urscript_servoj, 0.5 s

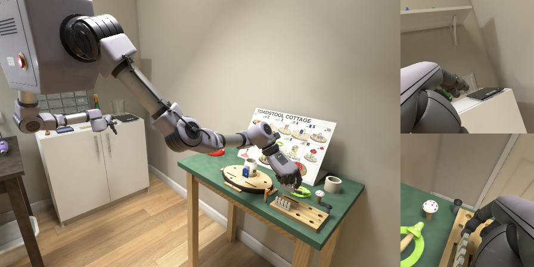R joints 17 32 58 -8 -73 110, 449 -676 84, 25 -8 -97, -37 -93 -2, 34, tips 14 13 124, 23 78 126, 5 45 63, -12 42 56, -28 39 52. L joints -10 24 100 127 44 -81, 500 452 108, 65 29 -70, -40 -66 -64, 96, tips 15 12 123, 26 -105 124, 5 -106 125, -16 -106 122, -40 -102 103. Torso joints 640. Base. Camera -332 -788 528, 79 52 -33, 55 -83 1
servoj([0.2888, 0.5670, 1.0179, -0.1320, -1.2732, 1.9221]) # right
rq_move(166) # right
set_thumb([0.014, 0.013, 0.124]) # right
set_index([0.023, 0.078, 0.126]) # right
set_middle([0.005, 0.045, 0.063]) # right
set_ring([-0.012, 0.042, 0.056]) # right
set_little([-0.028, 0.039, 0.052]) # right
servoj([-0.1723, 0.4143, 1.7404, 2.2176, 0.7731, -1.4051]) # left
rq_move(0) # left
set_thumb([0.015, 0.012, 0.123]) # left
set_index([0.026, -0.105, 0.124]) # left
set_middle([0.005, -0.106, 0.125]) # left
set_ring([-0.016, -0.106, 0.122]) # left
set_little([-0.040, -0.102, 0.103]) # left
set_torso([0.640])
set_base([0.000, 0.000, 0.0000])

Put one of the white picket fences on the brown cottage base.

servoj([0.2158, 0.3649, 1.4063, -0.3189, -1.6156, 1.9603]) # right
rq_move(205) # right
set_thumb([0.018, 0.028, 0.122]) # right
set_index([0.022, 0.063, 0.123]) # right
set_ring([-0.012, 0.043, 0.056]) # right
set_little([-0.028, 0.040, 0.051]) # right
servoj([-0.1725, 0.4153, 1.7406, 2.2182, 0.7733, -1.4051]) # left
set_base([0.000, 0.000, 0.0001])
